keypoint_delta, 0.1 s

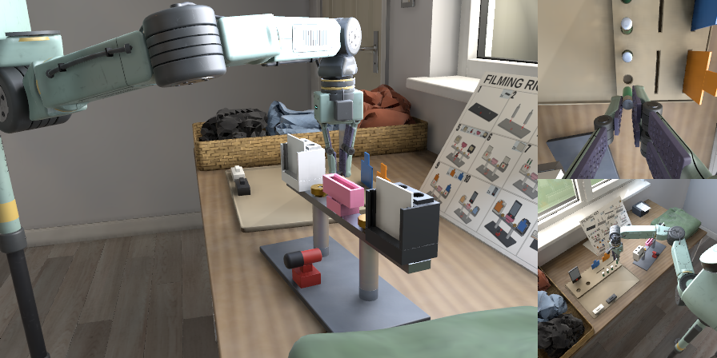R 125 271 956, 0 100 0, 99 0 13, 11. Base. Camera 376, -1 29 96, 100 5 0

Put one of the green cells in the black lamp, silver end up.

R504466453511500504489500497 B500500500
